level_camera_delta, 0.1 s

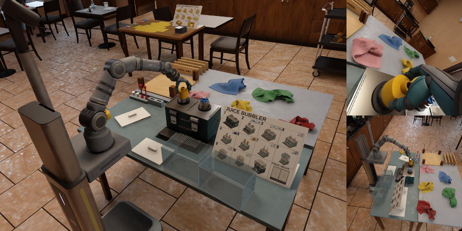R 9 760 1403, 1 100 -1, 92 0 39, 55, tips 14 4 105, 19 72 105, 3 72 105. Base. Camera 1005, -4 55 83, 100 7 0

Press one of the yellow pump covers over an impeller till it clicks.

R499516498499500501485t503549485i499468492m501482497
